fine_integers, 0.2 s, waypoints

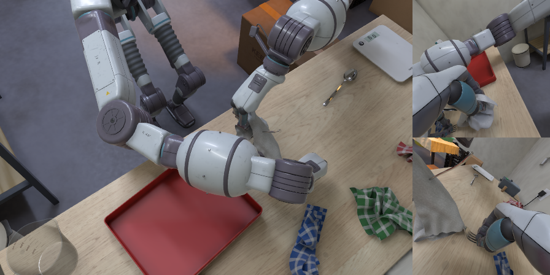R 903 -34 870, 0 1 -100, -4 100 1, 0, tips 20 50 153, 30 59 152, 7 56 149. L 689 -67 964, 1 0 -100, -26 97 0, 0, tips 19 -46 154, 30 -63 155, 5 -59 154. Base. Camera 1069 -467 1790, -41 29 -87, 58 82 0
90251,-3373,87038,-573,31378,98,0,2023,5010,15319,3016,5911,15236,654,5553,14915,68861,-6732,96374,-4087,31099,-66,0,1942,-4612,15397,2966,-6253,15481,537,-5932,15376,0,0,0

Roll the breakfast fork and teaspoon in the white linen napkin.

90544,-3657,84143,-581,31398,16,0,2596,8390,13747,2904,4280,14463,657,5546,14968,68963,-6637,96801,-4084,31113,-68,0,2553,-8390,13736,2824,-3856,14338,706,-4940,14803,0,-4,-4
